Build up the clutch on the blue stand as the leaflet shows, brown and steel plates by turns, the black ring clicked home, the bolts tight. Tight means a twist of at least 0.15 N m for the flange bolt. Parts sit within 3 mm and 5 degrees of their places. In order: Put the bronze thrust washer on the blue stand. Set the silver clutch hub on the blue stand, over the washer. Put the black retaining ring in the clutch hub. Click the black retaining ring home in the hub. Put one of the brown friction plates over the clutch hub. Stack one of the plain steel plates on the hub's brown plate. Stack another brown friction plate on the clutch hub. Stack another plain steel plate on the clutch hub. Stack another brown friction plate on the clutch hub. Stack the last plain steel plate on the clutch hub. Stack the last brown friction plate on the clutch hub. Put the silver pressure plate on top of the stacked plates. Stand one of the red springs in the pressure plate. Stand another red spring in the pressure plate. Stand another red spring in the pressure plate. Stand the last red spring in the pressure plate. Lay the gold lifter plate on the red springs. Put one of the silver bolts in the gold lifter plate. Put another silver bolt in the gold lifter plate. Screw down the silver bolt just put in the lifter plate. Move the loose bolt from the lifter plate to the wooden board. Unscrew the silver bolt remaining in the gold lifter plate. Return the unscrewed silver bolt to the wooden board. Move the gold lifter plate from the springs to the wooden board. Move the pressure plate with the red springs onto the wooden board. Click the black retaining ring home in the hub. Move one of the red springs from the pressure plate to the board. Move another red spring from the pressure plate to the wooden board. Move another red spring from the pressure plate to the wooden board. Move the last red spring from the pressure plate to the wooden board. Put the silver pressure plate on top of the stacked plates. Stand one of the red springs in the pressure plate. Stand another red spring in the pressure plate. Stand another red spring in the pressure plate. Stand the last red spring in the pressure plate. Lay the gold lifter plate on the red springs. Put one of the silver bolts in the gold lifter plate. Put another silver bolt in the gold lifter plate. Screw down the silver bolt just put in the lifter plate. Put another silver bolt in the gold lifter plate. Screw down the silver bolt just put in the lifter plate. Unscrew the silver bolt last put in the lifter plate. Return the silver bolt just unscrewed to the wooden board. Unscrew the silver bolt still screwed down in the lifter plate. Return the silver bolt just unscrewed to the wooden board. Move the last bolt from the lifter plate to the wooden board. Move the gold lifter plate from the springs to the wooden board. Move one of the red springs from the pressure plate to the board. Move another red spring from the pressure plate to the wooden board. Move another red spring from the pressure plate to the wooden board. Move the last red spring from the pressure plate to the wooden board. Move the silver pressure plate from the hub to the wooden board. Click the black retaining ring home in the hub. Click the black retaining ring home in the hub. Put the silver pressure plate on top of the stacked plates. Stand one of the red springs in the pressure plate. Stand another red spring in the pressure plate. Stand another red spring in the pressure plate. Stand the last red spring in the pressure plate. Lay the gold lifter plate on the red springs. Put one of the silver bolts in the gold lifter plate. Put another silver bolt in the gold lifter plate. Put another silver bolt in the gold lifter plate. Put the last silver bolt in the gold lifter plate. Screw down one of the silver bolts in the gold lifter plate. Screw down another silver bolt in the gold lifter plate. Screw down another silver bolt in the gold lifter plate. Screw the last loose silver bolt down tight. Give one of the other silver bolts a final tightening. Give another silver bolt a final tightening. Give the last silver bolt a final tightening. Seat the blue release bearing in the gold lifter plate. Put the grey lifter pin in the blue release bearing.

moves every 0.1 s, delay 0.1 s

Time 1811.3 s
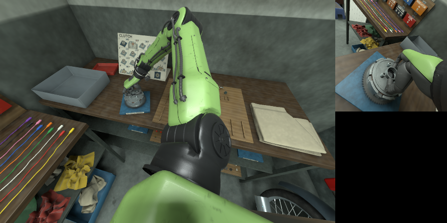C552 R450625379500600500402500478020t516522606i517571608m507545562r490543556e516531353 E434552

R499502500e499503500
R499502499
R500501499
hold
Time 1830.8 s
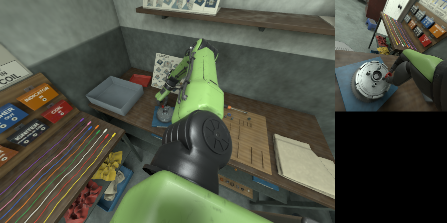C552 R494653381500600500413500451004t515533624i515560626m507543567r490542559e535551354 E434552

R501501499500499500500
hold
hold
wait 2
R500501500
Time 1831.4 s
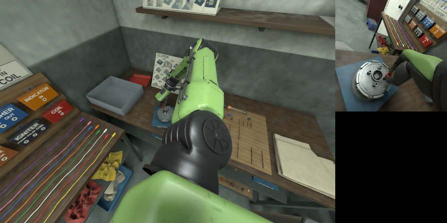C552 R495653381500600500413501451004t515533624i515560626m507543567r490542559e535551354 E434552

R500502500
R500503500
R500503499
R500504500
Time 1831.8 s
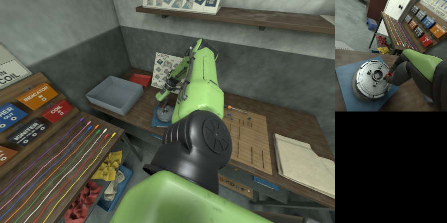C552 R495653381500600500413501451004t515533624i515560626m507543567r490542559e535551354 E434552

R500504500
R500504500
R500504500
R500505500
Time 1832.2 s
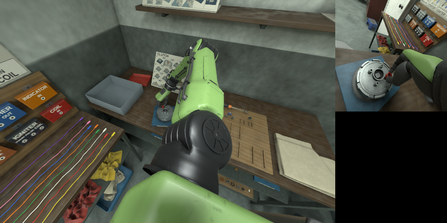C552 R495653381500600500413501451004t515533624i515560626m507543567r490542559e535551354 E434552

R499505500
R499504499
R500504500
R500503500
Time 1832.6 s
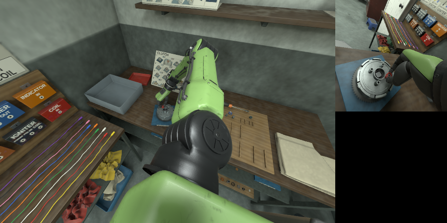C552 R494653381500600500413500451004t515533624i515560626m507543567r490542559e535551354 E434552

R500503500
R500502499
R500502499
hold
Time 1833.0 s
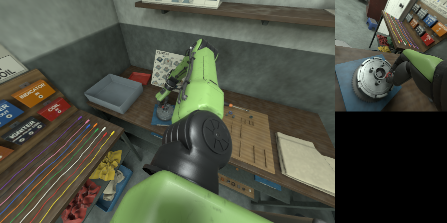C552 R495653381500600500413500451004t515533624i515560626m507543567r490542559e535551354 E434552

hold
hold
Rt501503499i501496499
Rt500501500i500499500
Rt500499500i500501500
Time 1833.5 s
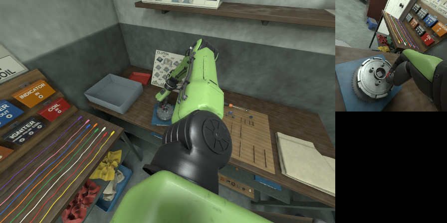C552 R495653381500600500413501451004t515533624i516560626m507543567r490542559e535551354 E434552

Rt500498500i499503500
Rt500496500i499504500
Rt500495500i499505500m500500502r500500501
Rt500497500r500499504
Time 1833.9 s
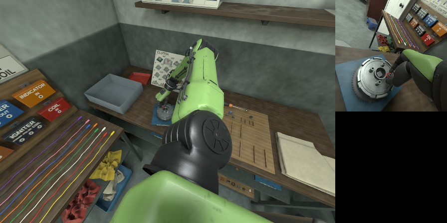C552 R495653381500600500413501451009t515530625i515564626m507543567r490542559e535551354 E434552

Rr500499505
Rm500500502r500499505
hold
Rm499500502r500500502
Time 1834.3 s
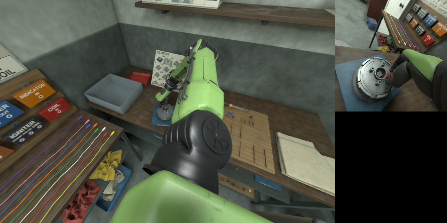C552 R495653381501600500413501451013t515527625i515567626m507543570r490540564e535551354 E434552

Rm499500502
Rm500500502
Rm500500502
Rm500500502
R500498501m500500502
R500493501498498500500
R501487502495498501500t500499500
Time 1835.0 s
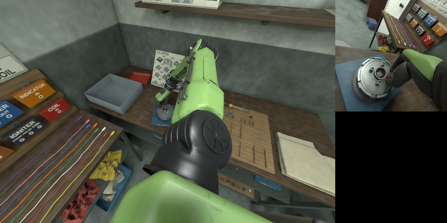C552 R495653381500600500413501451013t515527625i515567626m506543573r490541566e535551354 E434552

R505483505493500502500
R515484510493503502500
R531487516495507501500
R543494517497509501500
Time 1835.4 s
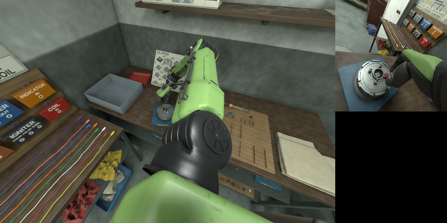C552 R498646383498600492413494451013t515527625i515567626m507543574r490541566e536551354 E434552

R548502513499509500500
R549509508500509499500
R549512505501510498500
R549513502501510498500
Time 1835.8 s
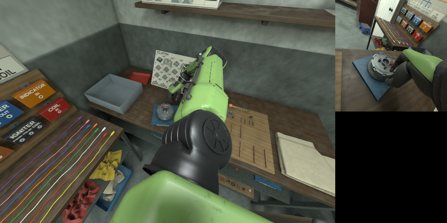C552 R517647389496599490407493464014t515526625i515567626m507543574r490541566e545557351 E434552

R549512499501510499500
R549511497501510499500
R549510496501510498500
R549510494501510498500
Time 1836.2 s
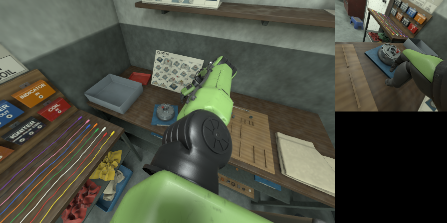C552 R539652389497600492402495478014t515526625i515567626m507543574r490541566e556563345 E434552

R549510491501511499500
R549509489501511499500
R549508488501511499500
R546508488501512498500
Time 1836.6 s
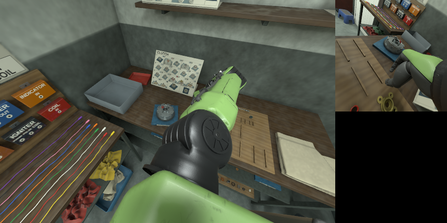C552 R560656386497600494400497495014t515526625i515567626m507543574r490541566e565570338 E434552

R540509487502512498500
R532509488502511499500
R522510490501508499500
R513509493501505499500
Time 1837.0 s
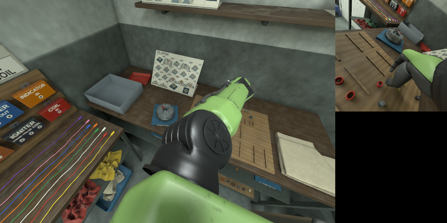C552 R578660380498600497401498512014t515526625i515567626m507543574r490541566e571576331 E434552

R507507497501504499500
R503504498
R501502499
hold
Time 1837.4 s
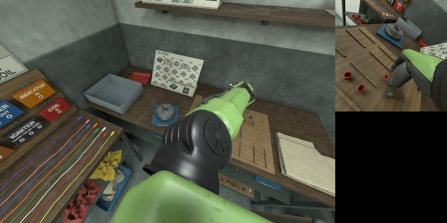C552 R582663378499600498402499518014t515526625i515567626m507543574r490541566e573578328 E434552

hold
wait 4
R501504500500502500500
R501508500501504500500
R501509499501504500500
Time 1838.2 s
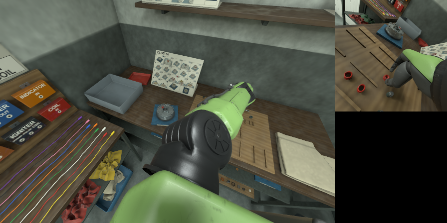C552 R582663378499600498402500519014t515526625i515567626m507543574r490541566e573578328 E434552

R500508499501504499500
R500506499501503499500
R499504500
R500502500
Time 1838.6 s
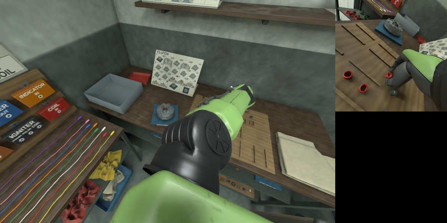C552 R582667378500600499403500524014t515526625i515567626m507543574r490541566e573580327 E434552

R500500500500501500500
hold
hold
Rt500505500i501493500
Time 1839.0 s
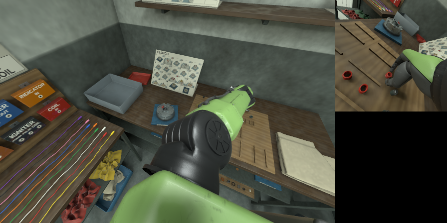C552 R582667378500600500403500526014t515526625i515567626m507543574r490541566e573580327 E434552

Rt500506500
Ri501492500
Rt500505500i501492500
Rt500501499i500497499
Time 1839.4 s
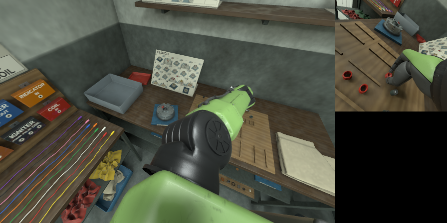C552 R582667378500600500403500526006t515531625i516561626m507543574r490541566e573580327 E434552

Rt501506498i501493497m500500499r500500499
Rt501507498m500500497r500500497
Rt501508498i501493498
Rm500500497r500500497
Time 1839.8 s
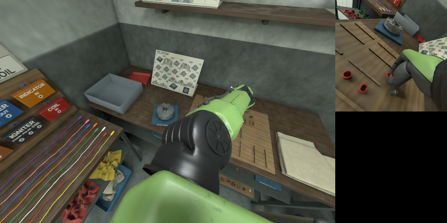C552 R582667378500600500403500526005t515531624i516559625m507543572r490541564e573580327 E434552

Rm500500497r500500497
hold
Rm500500497r500501498
hold
R500500499
